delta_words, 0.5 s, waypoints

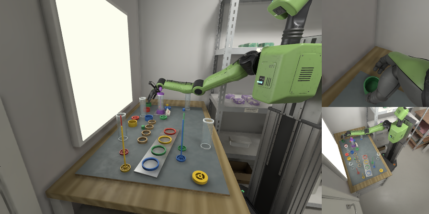R -104 353 1220, -48 88 -2, -3 0 100, 63, tips 15 8 124, 24 86 125, 6 86 125, -10 40 66. Base. Camera 412, 0 32 95, 100 0 0

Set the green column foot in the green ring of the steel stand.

R left 1 down 23 away 1 ccw 1 close 16t500508500i500491500m500491500r500500500 B500500500
